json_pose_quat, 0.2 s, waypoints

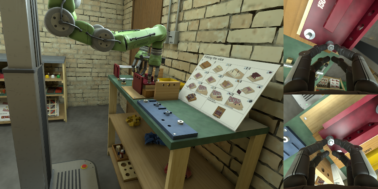R 517 -93 951, 3 15 -99, 49 86 14, 14, tips 18 -15 147, 18 15 147, -18 10 145, -18 -12 146. L 493 93 953, -20 -5 -98, -84 -51 20, 14, tips 19 14 146, 18 -15 146, -18 -8 144, -18 9 144. Base. Camera 92 -975 1153, 37 88 -29, 93 -36 8
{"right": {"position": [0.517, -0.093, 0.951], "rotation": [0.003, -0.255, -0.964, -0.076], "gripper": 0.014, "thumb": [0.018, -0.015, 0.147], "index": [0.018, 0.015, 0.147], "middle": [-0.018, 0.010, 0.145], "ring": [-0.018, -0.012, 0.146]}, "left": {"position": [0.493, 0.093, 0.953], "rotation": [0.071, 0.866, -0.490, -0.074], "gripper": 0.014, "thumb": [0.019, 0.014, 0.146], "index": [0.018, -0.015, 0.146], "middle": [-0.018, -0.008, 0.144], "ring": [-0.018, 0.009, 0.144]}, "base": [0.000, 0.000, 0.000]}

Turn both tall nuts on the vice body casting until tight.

{"right": {"position": [0.513, -0.098, 0.951], "rotation": [0.043, -0.469, -0.881, -0.035], "gripper": 0.000, "thumb": [0.018, 0.007, 0.136], "index": [0.018, -0.016, 0.130], "middle": [-0.018, -0.016, 0.130], "ring": [-0.018, 0.014, 0.131]}, "left": {"position": [0.501, 0.095, 0.952], "rotation": [0.074, 0.732, -0.676, -0.049], "gripper": 0.000, "thumb": [0.019, -0.007, 0.136], "index": [0.018, 0.015, 0.131], "middle": [-0.018, 0.014, 0.131], "ring": [-0.018, -0.013, 0.131]}}
